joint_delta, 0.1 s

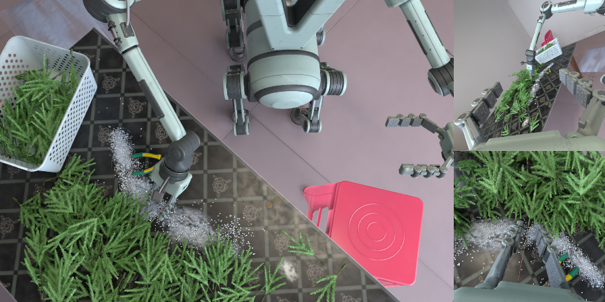R joints -47 137 29 97 -102 55 91, 670 -408 94, 46 -38 -80, -63 -78 1, 29. L joints 57 33 -13 82 -56 88 -70, 582 125 335, -5 -100 -7, -91 8 -41, 116. Torso joints 135. Camera 786 -225 1095, -26 0 -97, 3 100 0

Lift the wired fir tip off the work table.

R465504495477482473510492
